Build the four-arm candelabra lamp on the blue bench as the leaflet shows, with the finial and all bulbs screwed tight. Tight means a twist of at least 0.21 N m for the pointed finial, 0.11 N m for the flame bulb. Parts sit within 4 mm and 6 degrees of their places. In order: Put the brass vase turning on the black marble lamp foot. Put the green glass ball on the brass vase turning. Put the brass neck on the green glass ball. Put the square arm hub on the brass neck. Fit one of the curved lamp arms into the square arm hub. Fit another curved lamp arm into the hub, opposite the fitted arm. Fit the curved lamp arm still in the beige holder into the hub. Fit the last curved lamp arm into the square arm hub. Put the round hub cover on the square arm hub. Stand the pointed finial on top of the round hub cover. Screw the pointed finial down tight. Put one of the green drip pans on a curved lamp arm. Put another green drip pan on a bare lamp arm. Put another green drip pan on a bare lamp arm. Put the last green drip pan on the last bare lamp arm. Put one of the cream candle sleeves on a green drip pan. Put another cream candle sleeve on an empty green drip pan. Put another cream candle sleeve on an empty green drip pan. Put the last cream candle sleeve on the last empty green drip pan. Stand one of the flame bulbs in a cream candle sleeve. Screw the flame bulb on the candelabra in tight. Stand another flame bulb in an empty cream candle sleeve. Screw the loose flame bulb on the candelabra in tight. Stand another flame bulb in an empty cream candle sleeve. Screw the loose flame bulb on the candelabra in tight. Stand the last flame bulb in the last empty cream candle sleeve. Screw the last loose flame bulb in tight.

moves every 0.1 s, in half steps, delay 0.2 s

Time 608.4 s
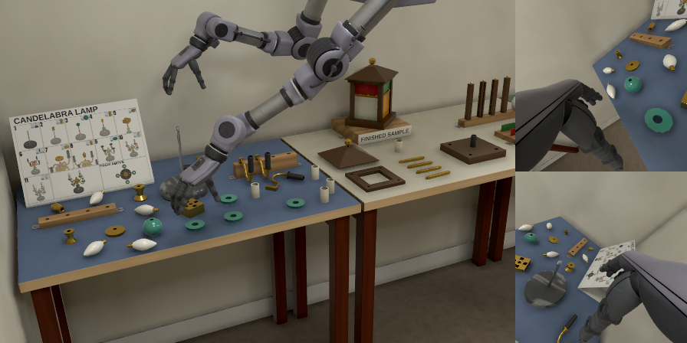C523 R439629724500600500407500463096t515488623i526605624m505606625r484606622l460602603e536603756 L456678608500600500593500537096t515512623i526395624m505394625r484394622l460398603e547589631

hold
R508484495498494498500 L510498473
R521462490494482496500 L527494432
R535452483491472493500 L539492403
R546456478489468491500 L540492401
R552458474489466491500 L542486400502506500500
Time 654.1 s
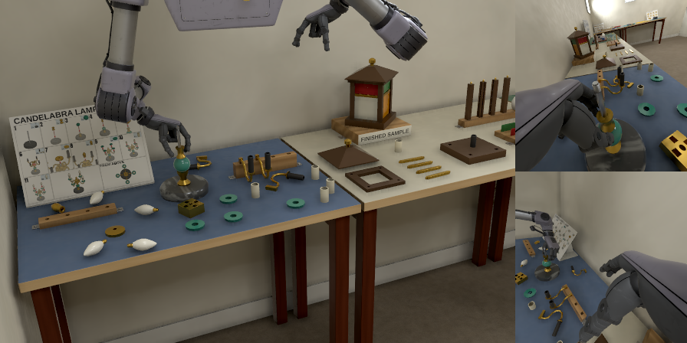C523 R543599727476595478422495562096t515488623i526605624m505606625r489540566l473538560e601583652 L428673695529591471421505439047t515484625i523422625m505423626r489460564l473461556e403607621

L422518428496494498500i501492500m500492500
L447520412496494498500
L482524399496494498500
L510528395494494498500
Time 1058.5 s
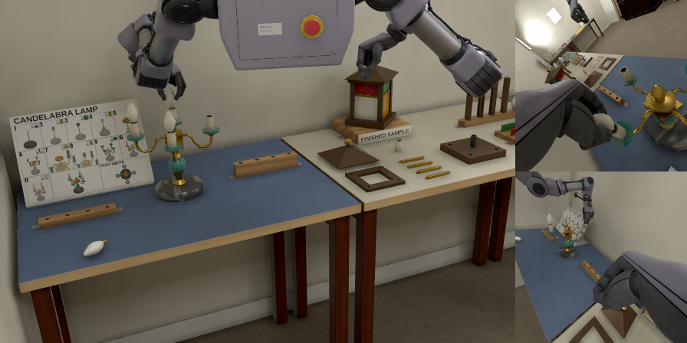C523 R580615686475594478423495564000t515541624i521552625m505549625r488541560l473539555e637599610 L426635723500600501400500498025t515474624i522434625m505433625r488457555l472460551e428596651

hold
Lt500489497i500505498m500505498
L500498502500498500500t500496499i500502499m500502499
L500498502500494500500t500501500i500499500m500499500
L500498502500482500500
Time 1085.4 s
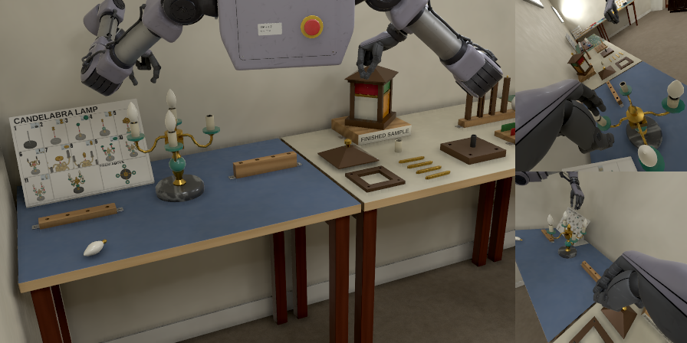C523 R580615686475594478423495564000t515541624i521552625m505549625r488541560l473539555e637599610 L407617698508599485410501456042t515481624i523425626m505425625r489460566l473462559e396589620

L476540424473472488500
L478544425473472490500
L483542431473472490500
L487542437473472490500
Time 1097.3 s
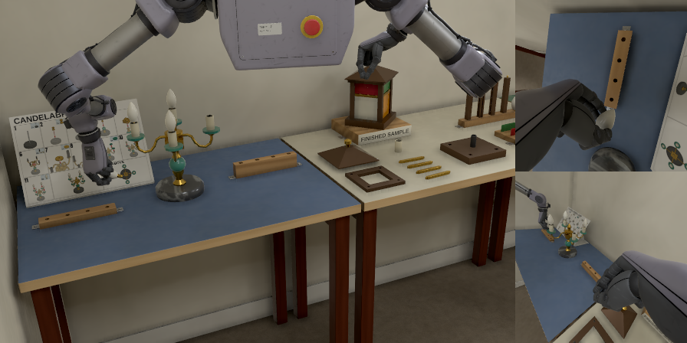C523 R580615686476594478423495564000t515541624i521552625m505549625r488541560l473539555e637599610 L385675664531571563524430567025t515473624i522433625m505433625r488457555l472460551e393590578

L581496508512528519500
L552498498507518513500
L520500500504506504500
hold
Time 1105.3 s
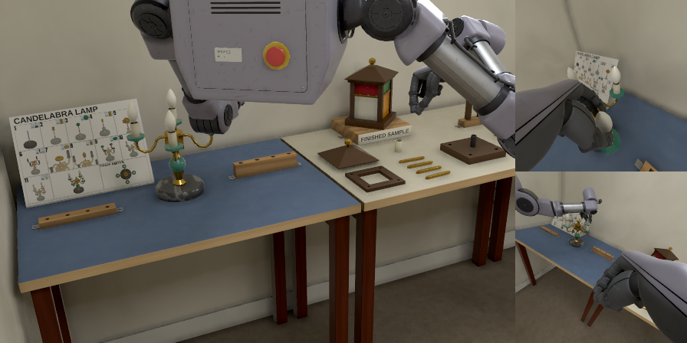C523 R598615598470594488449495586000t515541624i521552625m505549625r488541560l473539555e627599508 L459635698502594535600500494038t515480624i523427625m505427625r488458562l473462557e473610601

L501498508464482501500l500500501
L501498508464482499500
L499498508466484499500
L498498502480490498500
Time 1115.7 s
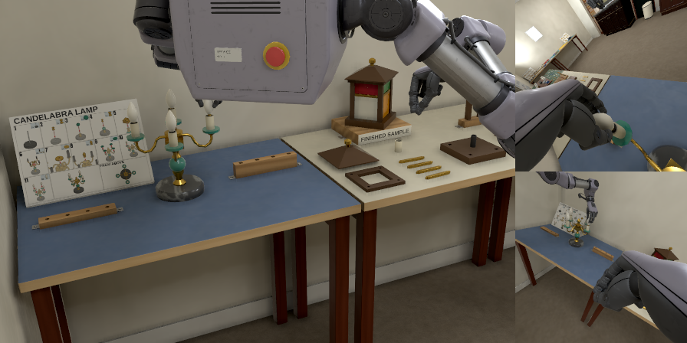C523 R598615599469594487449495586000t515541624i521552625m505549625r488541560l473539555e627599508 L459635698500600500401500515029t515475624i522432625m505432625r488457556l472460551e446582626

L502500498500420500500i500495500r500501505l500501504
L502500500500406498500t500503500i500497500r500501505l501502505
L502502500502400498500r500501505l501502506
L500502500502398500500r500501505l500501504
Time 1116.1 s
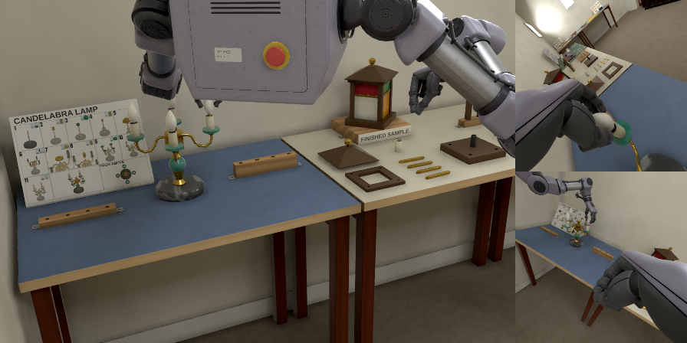C523 R598615599469594487449495586000t515541624i521552625m505549625r488541560l473539555e627599508 L459635698499600499407499463038t515479624i523427625m505427625r488458559l472461553e437600611

L502500502502396500500r500501504l500500503
L502500502502396500500r500501503
L500502502500398500500l500500501
L500502502500398500500
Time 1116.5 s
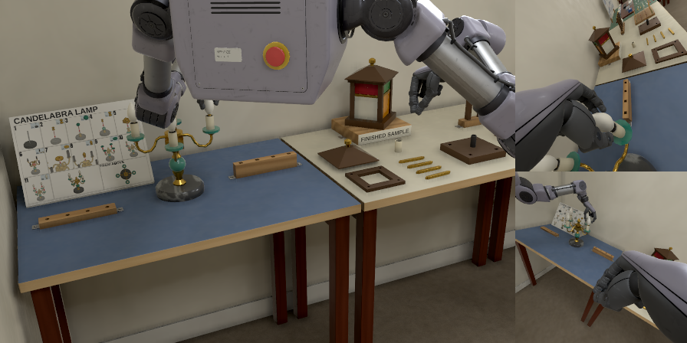C523 R598615598469594487449495586000t515541624i521552625m505549625r488541560l473539555e627599508 L459635698500600500456500410038t515480624i523426625m505427625r489459565l473462559e442611600

L500502502500396502500
L500500502500396502500
L500500502498396502500
L500500500498398504500
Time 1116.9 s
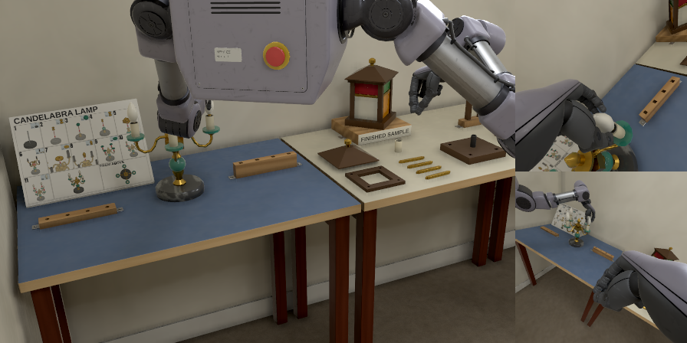C523 R598615598470594487449495586000t515541624i521552625m505549625r488541560l473539555e627599508 L459636699502600500529500404038t515480624i523426625m505427625r489460566l473462559e459613599

L502500500498396504500
L502500500498396502500
L500498502498396502500
L500498502498400502500
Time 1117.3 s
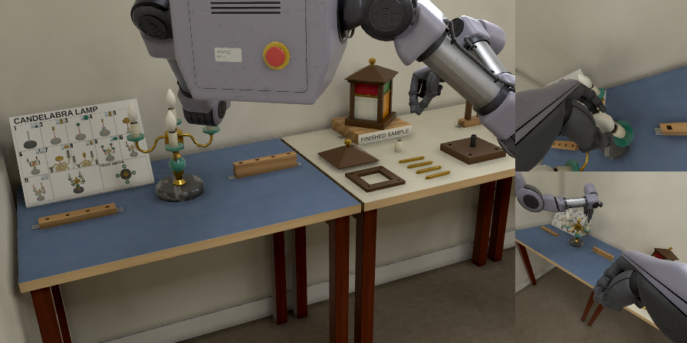C523 R598615598470594487449495586000t515541624i521552625m505549625r488541560l473539555e627599508 L459636699501600501586500449038t515480624i523426625m505427625r489460566l473462559e471604608

L500498500498430502500
hold
L500500496498494500500
L500500498498500500500
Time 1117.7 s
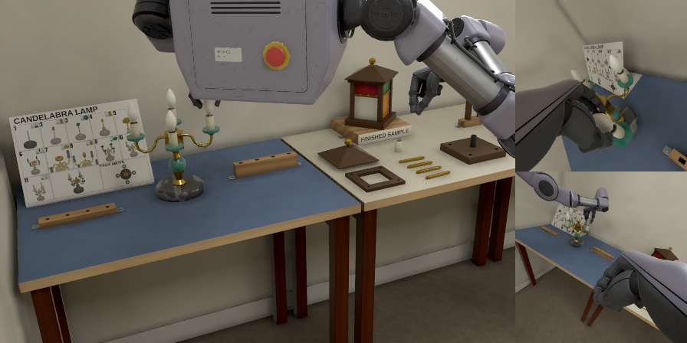C523 R598615599470594488449495586000t515541624i521552625m505549625r488541560l473539555e627599508 L459635699500600501600500506038t515480624i523426625m505427625r489460566l473462559e476591619

hold
Li500501500m500501500
Lt500496500i500504500m500504500
L500500504i500505500m500505500
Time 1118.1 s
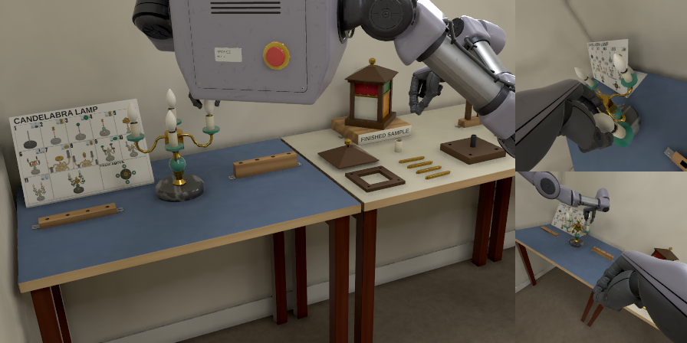C523 R598615598469594487449495586000t515541624i521552625m505549625r488541560l473539555e627599508 L459635699500600500600500506038t515480624i523427625m505427625r489460566l473462559e476591619

L500500504500502500500t500496500i500505500m500505500
Lt500496500i500505500m500505500
L500500498500504500500
L500500500500506500500i500501499m500501499
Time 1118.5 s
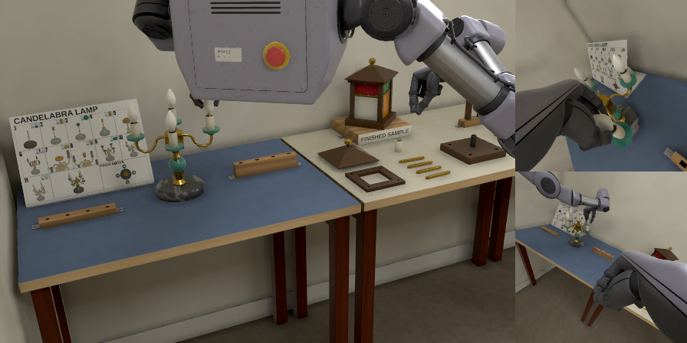C523 R598615599469594487449495586000t515541624i521552625m505549625r488541560l473539555e627599508 L459635699500600500600500505029t515476624i522433625m505432625r489460566l473462559e476590619

L500500500500512500500t501491498i500503499m500504498r500500498l500500498
L500500500500522500500t501485496i500506498m500506497r500500497
L500502498500554500500l500500497
L500502498500588500500t501485497i499507499m500508498r500500497
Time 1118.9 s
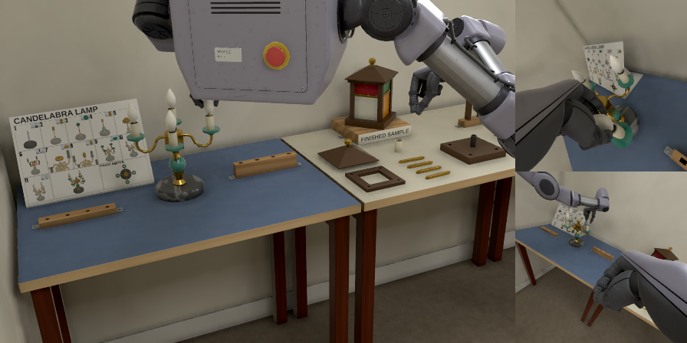C523 R598615599469594487449495586000t515541624i521552625m505549625r488541560l473539555e627599508 L459635699500600500600500496026t515474624i522434625m505433625r489460564l473462558e475594617

L500502498500608500500r500500497l500500498
L500502498500612500500l500500498
L500502496500614500500t500485496r500500497l500500498
L500502496500614500500t500487496i500505498l500499498
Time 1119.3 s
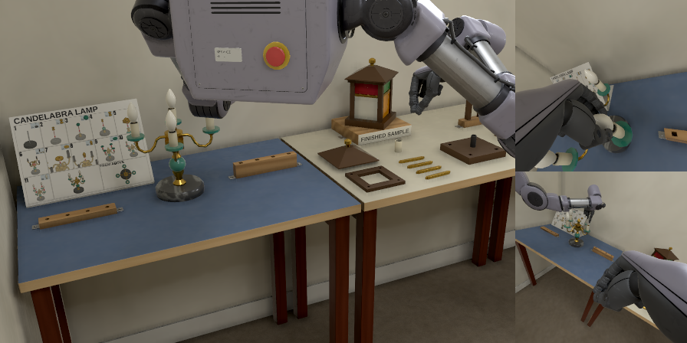C523 R598615599469594487449495586000t515541624i521552625m505549625r488541560l473539555e627599508 L459635699500600500573500431025t516474624i522435625m505434625r489460560l473462555e468608604

L498502496500616500500t499488497m500506498r500499497l500499498
L498502496500614498500t499489497i500504499m500505498l500499498
L498502496500612498500t499487497i500506499m500507498l500499498
L498502498500614498500t499486496m500507497r500499499
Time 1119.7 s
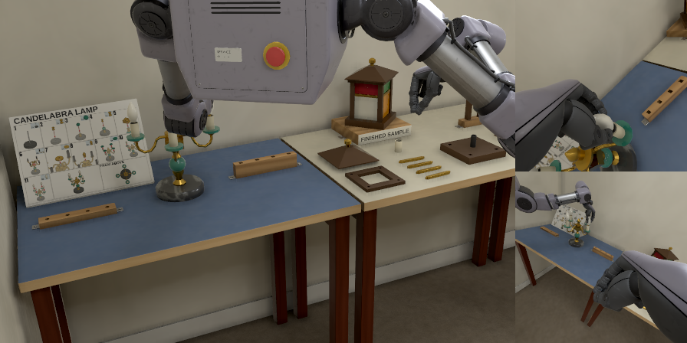C523 R599615599469594487449495586000t515541624i521552625m505549625r488541560l473539555e627599508 L460635699499600500500500400025t516474624i522435625m505433625r488459557l473461553e451613598

L498502498500612498500m500508497l500499499
L496502498498612498500r500499499
L496502498498612498500
L494502498498612498500
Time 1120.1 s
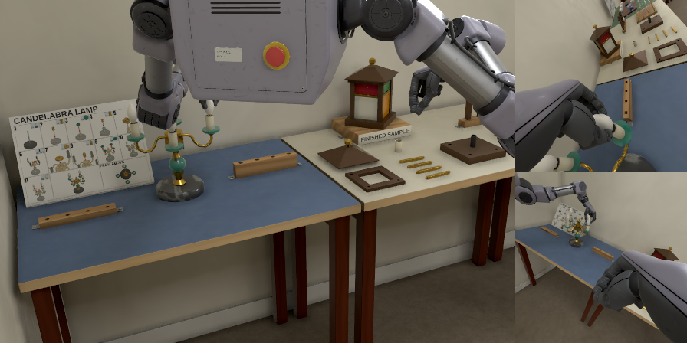C523 R598615598469594487449495586000t515541624i521552625m505549625r488541560l473539555e627599508 L460636698499600500427499432025t515474624i522435625m505433625r488458556l472460551e437605605

L496500500498598498500
L496500500498580498500
L498500500498566500500
L498500500498556500500
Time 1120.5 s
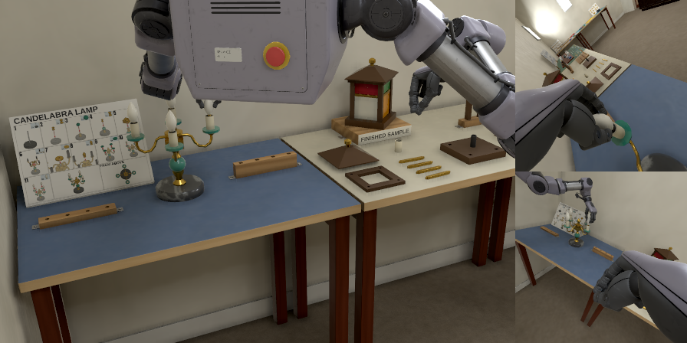C523 R598615598470594487449495586000t515541624i521552625m505549625r488541560l473539555e627599508 L459636698500600501400500500025t515474624i522435625m505433625r488458556l472460551e442590620

L500500498498534500500
hold
hold
hold
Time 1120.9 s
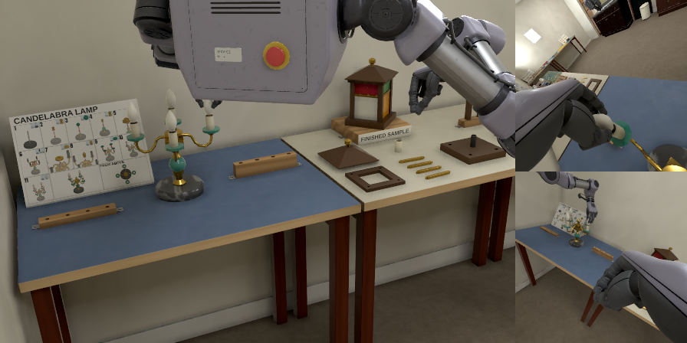C523 R598615599469594487449495586000t515541624i521552625m505549625r488541560l473539555e627599508 L459636698500600500402500521025t514474624i522435625m505433625r488458556l472460551e448578628

L500500502t501490498i500504499m500506498
L500500504500498500500t500497500i500501500m500502500
L500500504500494500500t500501500i500499500m500499500
L498500504500486500500
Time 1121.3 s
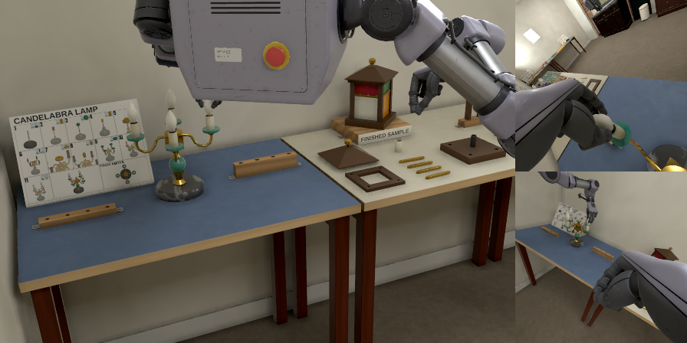C523 R598615598469594487449495586000t515541624i521552625m505549625r488541560l473539555e627599508 L459636698500600500402500520026t515475624i522435625m505433625r488458556l472460551e448576629

L498502504500464500500i500499500m500499500
L500500502500444500500t500501500i500499500m500499500
L500502496500434500500t500503500i500498500m500497500
L502500498500420500500t500505500i501494500m500495500r500501503l500501503
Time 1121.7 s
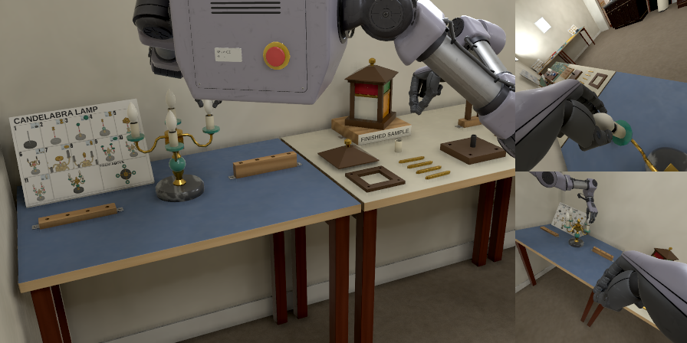C523 R598615598469594487449495586000t515541624i521552625m505549625r488541560l473539555e627599508 L459636699500600500400500497029t514476624i522432626m505431625r488458556l472460551e443587622

L502500500500408500500i501493500r500502506l500501504
L502502500502400498500t500502500i500496500r500503507l500501504
L502502500502398498500r500501506l500501505
L502500500502398500500i500501500r500500504
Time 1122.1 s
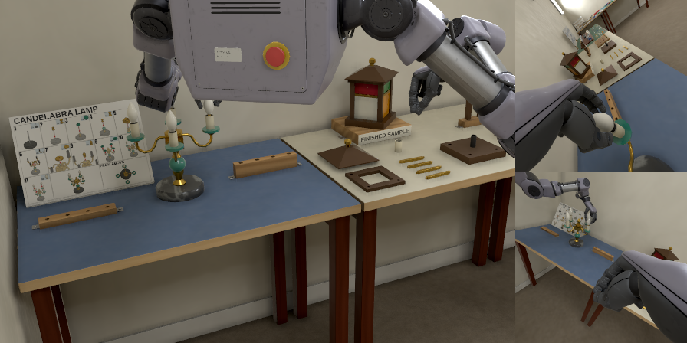C523 R598615598469594487449495586000t515541624i521552625m505549625r488541560l473539555e627599508 L459636699499600499422499438039t514480624i523426626m505427625r489460561l473461555e437603607

L502500502502396500500l500501503
L500502502502394500500r500500502l500501502
L500500502500396502500
L500500500498396502500
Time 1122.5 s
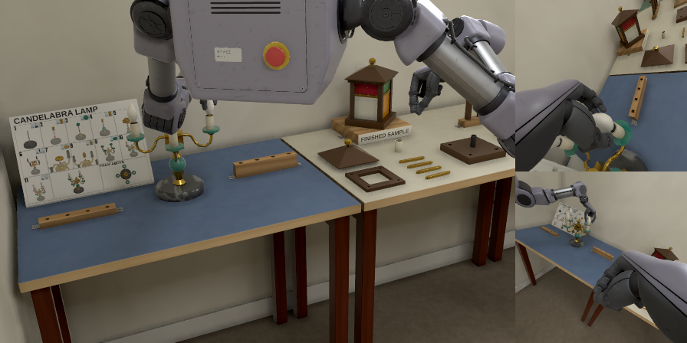C523 R598615598470594487449495586000t515541624i521552625m505549625r488541560l473539555e627599508 L459636699501600500484500401039t514480624i523427626m505426625r489460565l473462559e446612598

L502500502500398502500
L500502502500396502500
L500502500498398502500
L500500500498398502500
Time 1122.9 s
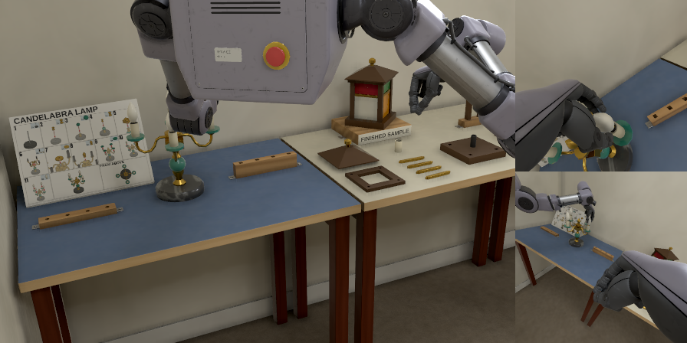C523 R598615598470594487449495586000t515541624i521552625m505549625r488541560l473539555e627599508 L459636699502600501563499422039t514480624i523427626m505426625r489460566l473463560e463611601

L500498502498396502500
L500498502498396502500
L500498500498402502500
L500498498498434502500
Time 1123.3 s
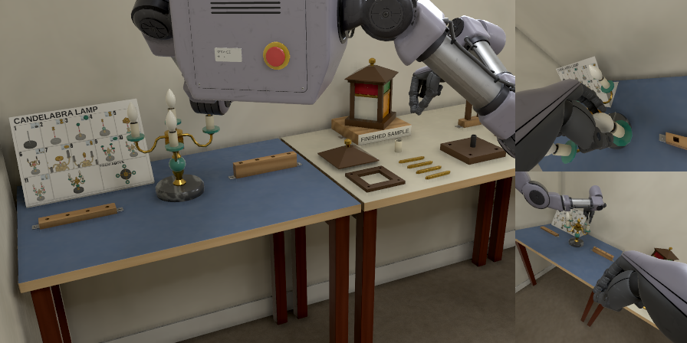C523 R598615598470594487449495586000t515541624i521552625m505549625r488541560l473539555e627599508 L459636699501600501597499476039t514480624i523427626m505426625r489460566l473463560e473599612

L500498498498474502500
hold
L500500500498500500500
L502498500
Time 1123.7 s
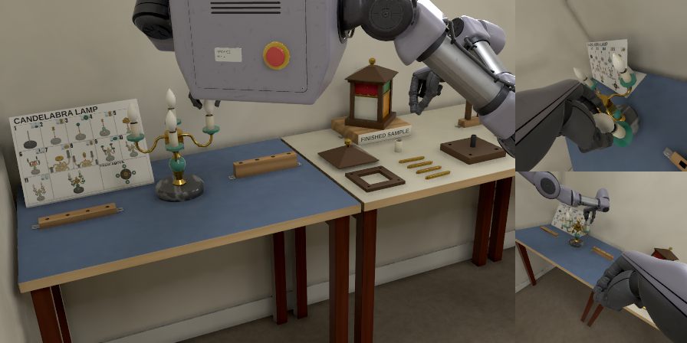C523 R598615598469594487449495586000t515541624i521552625m505549625r488541560l473539555e627599508 L459636699500600501600500506039t514480624i523427626m505426625r489460566l473463560e476591619

hold
L500500500t501499500i500502500m500502500
Lt501496500i499506500m500505500
L498500504m500505500
L500500504500502500500t500496500i499506500m500505500
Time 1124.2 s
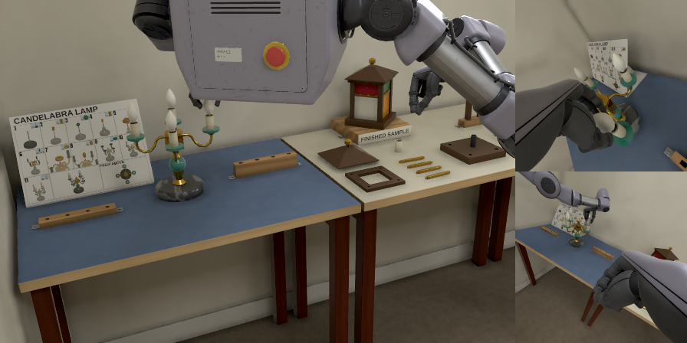C523 R598615598469594487449495586000t515541624i521552625m505549625r488541560l473539555e627599508 L459636699500600500600500506037t515480624i523428626m505427625r489460566l473463560e476590619

L500500502t500496500m500504500
L500500498500504500500
L500502498500506500500t500499499i500502499
L500502500500514500500t500493498i500505498m500504498r500500498l500500498
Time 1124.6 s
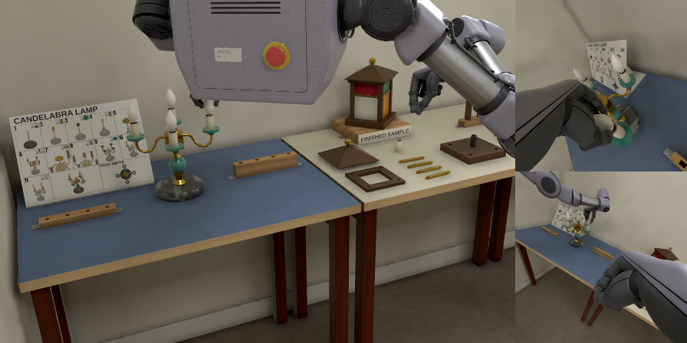C523 R598615599469594487449495586000t515541624i521552625m505549625r488541560l473539555e627599508 L459636700500600500600500505028t515476624i522434626m505433626r489460566l473463560e476590619

L500500500500526500500t501486497i499508498m500506497r500500497
L502502500500558500500t501485497m500507497l500500497
L502502500500590500500t501485497i499508498r500500497
L502502496500610500500m500507498r500500497l500500498
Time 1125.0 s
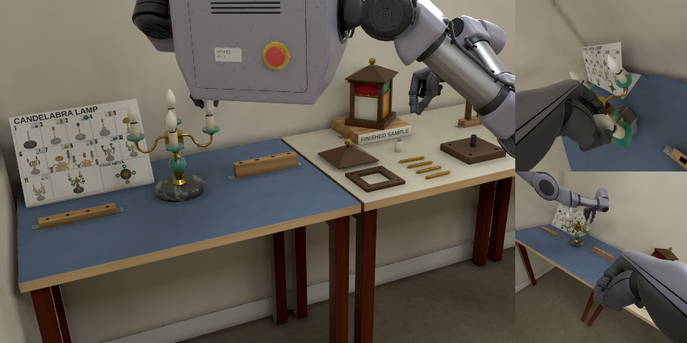C523 R598615599469594487449495586000t515541624i521552625m505549625r488541560l473539555e627599508 L459636700500600500600500490025t515475624i522435625m505434625r489460564l473463558e474597614

L502502496500612500500l500500498
L500502496502614500500i499509498r500500497l500500498
L500502496502612500500
L500502496500614500500r500499497l500499498
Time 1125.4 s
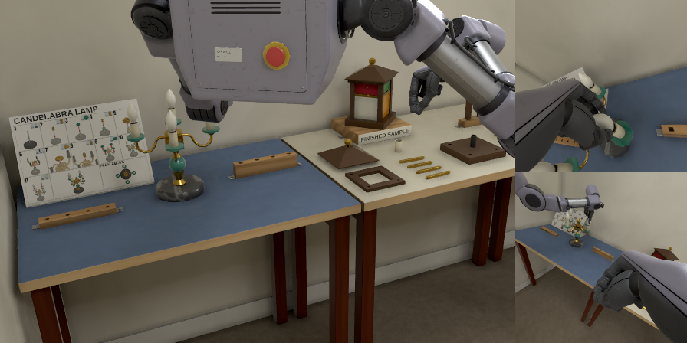C523 R598615599469594487449495586000t515541624i521552625m505549625r488541560l473539555e627599508 L459636699500600500564500423025t516474624i522435625m505434625r489460561l473463555e464611601

L500502496500614500500
L500502496500614498500
L498502494498614498500t500488497i499508498r500499498l500499498
L498502496498612498500
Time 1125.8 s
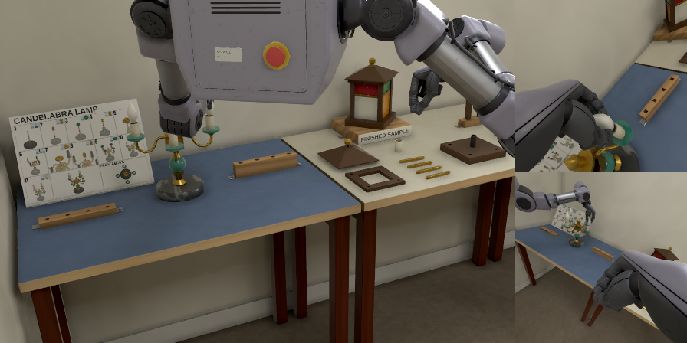C523 R598615599469594488449495586000t515541624i521552625m505549625r488541560l473539555e627599508 L460636699499600500487500401025t516474624i522435626m505434625r488459558l473462553e446612599

L498502496498616498500t500488497m500506498r500499499
L496502496498612498500r500499499l500499499
L496502498498612498500t500488497
L496502498498594498500
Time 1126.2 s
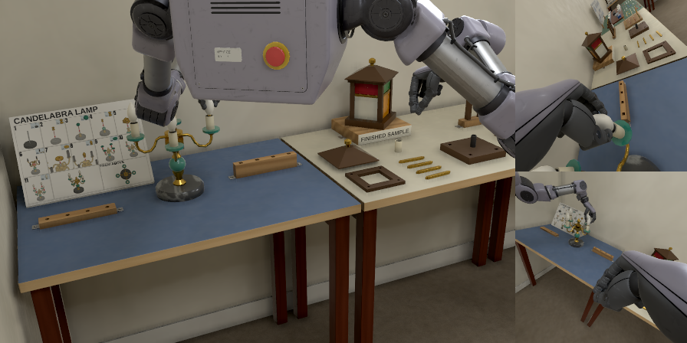C523 R598615599469594488449495586000t515541624i521552625m505549625r488541560l473539555e627599508 L460636698499600500419499442025t515474624i522435626m505434625r488458556l473461551e437601609

L496500498498578498500
L496500498498564500500
L498500498498554500500
L500500498498532500500
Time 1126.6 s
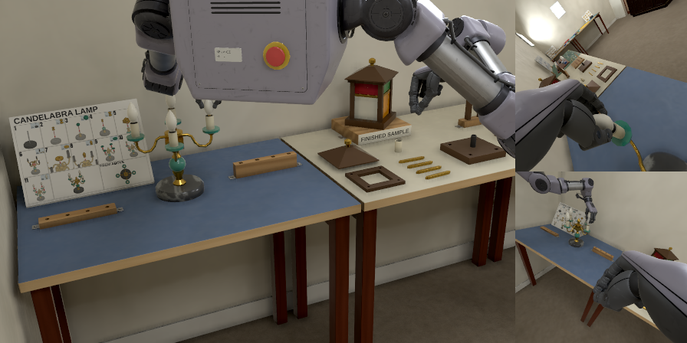C523 R598615598470594487449495586000t515541624i521552625m505549625r488541560l473539555e627599508 L459636698500600501400500502025t515474624i522435626m505434625r488457555l472460551e445585624

hold
hold
hold
L498500504t501492499i500505499m500504499
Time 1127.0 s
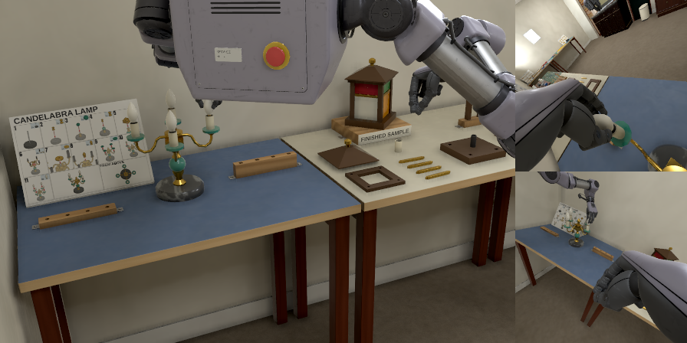C523 R598615599469594487449495586000t515541624i521552625m505549625r488541560l473539555e627599508 L459636698500600500402500521025t514474624i522435626m505434625r488457555l472460551e448577629

L499500508500498500500t500498500i500501500m500501500
L499500508500494500500t500501500i500499500m500499500
L498502504500486500500
L498502502500466502500t499501500m500499500
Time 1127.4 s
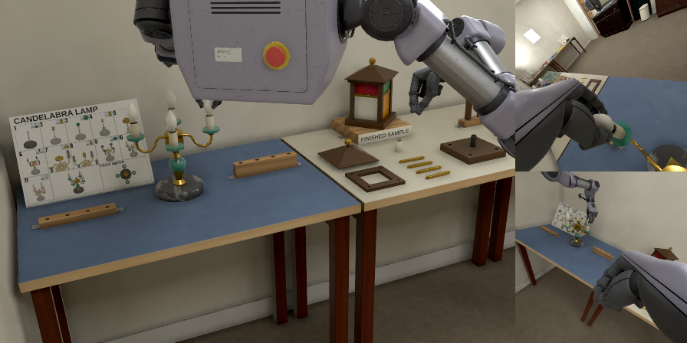C523 R598615598470594487449495586000t515541624i521552625m505549625r488541560l473539555e627599508 L459636699500600500402500520027t515475624i522434626m505433626r488457555l472460551e449574630

L500500500500448502500t500501500i500500499m500499500
L500500498502438500500t500504500i500497500m500496500
L500500500502424498500t500505500i501493500m500494500r500501504l500501503
L500500500500410498500t500504500i501493500r500501505l501502505
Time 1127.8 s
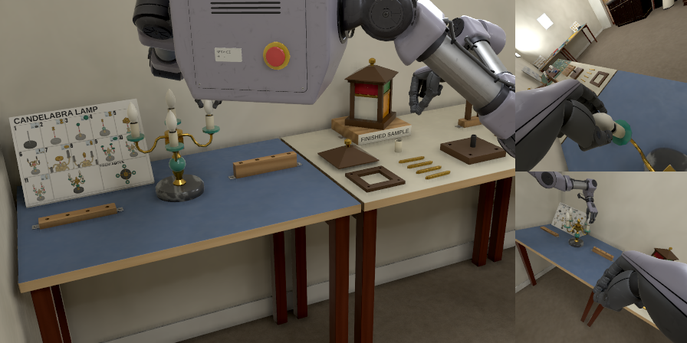C523 R598615598469594487449495586000t515541624i521552625m505549625r488541560l473539555e627599508 L459636699499600500400499493030t515477624i522432626m505431626r488457555l472460551e442591620

L502502500500400498500t500501500i500496499m500498499r500500506l501502507
L502500500502398500500i500500499r500501506l500501505
L504500500502398500500i500501500r500501505l500500503
L502500500502396500500r500502504l500500502
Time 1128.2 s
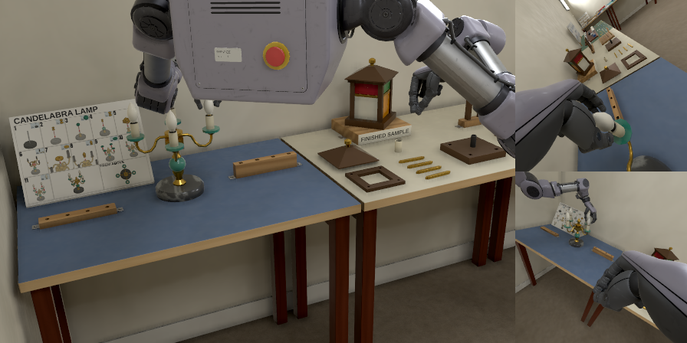C523 R598615598469594487449495586000t515541624i521552625m505549625r488541560l473539555e627599508 L459636699500600499425499434040t514480624i523425625m505426625r488458561l473462557e437605605

L502500502502396500500r500501502
L500500502502396500500m500500501
L502500502500396502500
L500500500500398502500
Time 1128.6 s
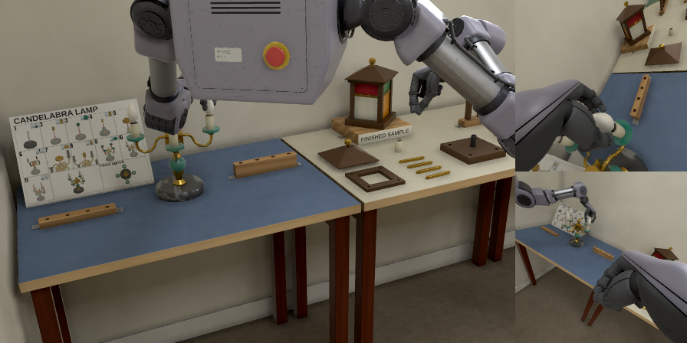C523 R598615598470594487449495586000t515541624i521552625m505549625r488541560l473539555e627599508 L459636699501600500490500400039t515480624i523426625m505427625r489460566l473463559e450613598

L502498502500398502500
L500500500500396502500
L502500502498394502500
L500500502498398502500
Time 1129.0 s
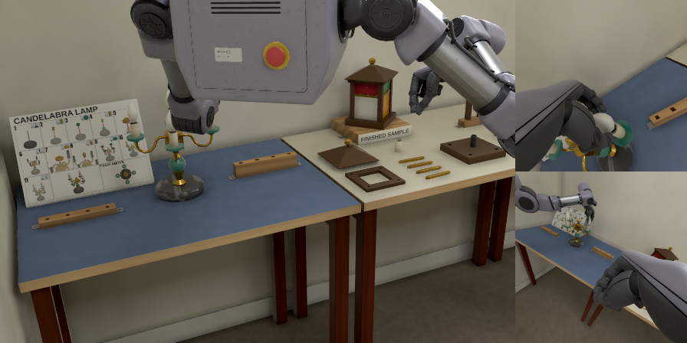C523 R598615598470594487449495586000t515541624i521552625m505549625r488541560l473539555e627599508 L459636699501600500560500420039t515480624i523426625m505427626r489460566l473463559e466610602

L500498502498396502500
L500498500498396502500
L500496498498426502500
L500496498498468502500
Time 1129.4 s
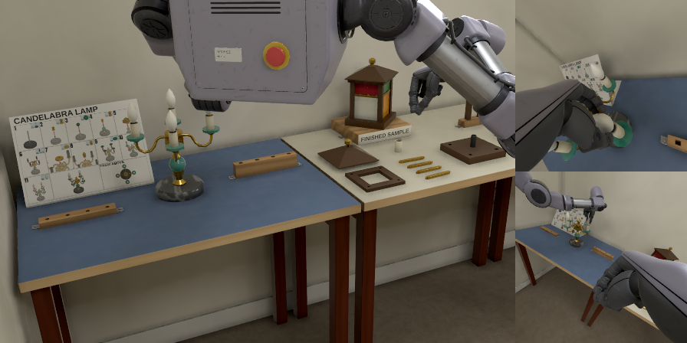C523 R598615598470594487449495586000t515541624i521552625m505549625r488541560l473539555e627599508 L459636700501600501598499483039t515480624i523426625m505427626r489460566l473463559e475595616

hold
L500500500500500500500
Li500501500m500501500
Lt500496500i500505500m500505500
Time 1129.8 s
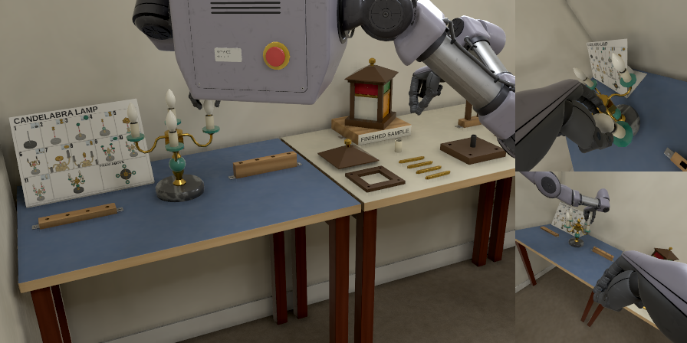C523 R598615598469594487449495586000t515541624i521552625m505549625r488541560l473539555e627599508 L459636699500600500600500506039t515480624i523426625m505427626r489460566l473463559e476590619

Lt500495500m500506500
L500500500500502500500i499505500m500506500
Lt500496500i499505500m500505500
L500500500500504500500i500502499m500502499
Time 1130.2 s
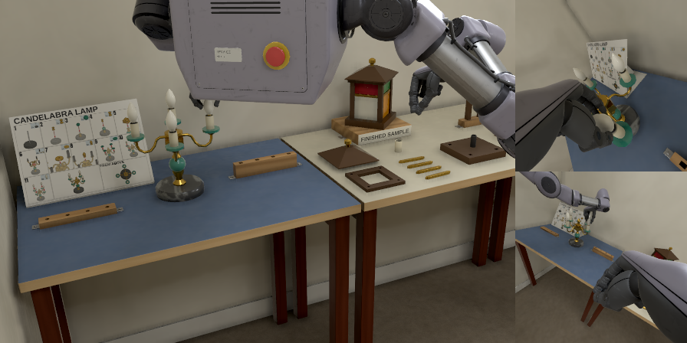C523 R598615598469594487449495586000t515541624i521552625m505549625r488541560l473539555e627599508 L459636700500600500600500506031t515477624i522431625m505432626r489460566l473463559e476590619

L500500500500506500500t501489498i500504499m500505498r500500498l500500498
L500502500500512500500t502481495i499507498m500508496r500500497
L500500500500520500500t502480494i499508498m500509496l500500497
L500500500500548500500t502479494i499510497m500511496r500500497
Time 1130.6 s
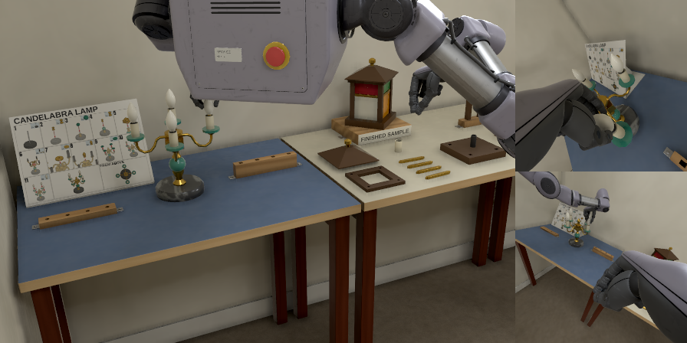C523 R598615598469594487449495586000t515541624i521552625m505549625r488541560l473539555e627599508 L459636700500600501600500502027t515475624i522434625m505433625r489460565l473462558e476592618

L500502502500582500500r500500497l500500498
L502502500500600500500t501482495i499509498m500510497l500500498
L502500498500606500500t501480494i499509498m500511496r500500497l500500498
L500500498500608500500l500500498
